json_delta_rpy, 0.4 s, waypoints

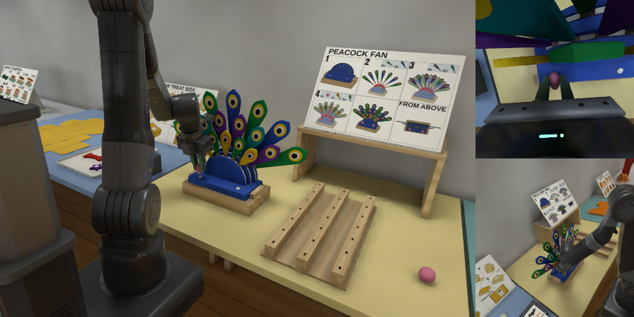R 433 96 108, 24 0 -97, 0 -100 0, 20. Base. Camera -319 -504 557, 79 47 -40, 53 -85 3

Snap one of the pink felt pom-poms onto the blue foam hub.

{"arm": {"position": {"x": 2.4, "y": 0.4, "z": -15.4}, "rotation": {"roll": 0.0, "pitch": -0.1, "yaw": 0.1}, "grip": 0.10}, "base": {"forward": 0.0, "left": 0.1, "turn_left": 0.0}}
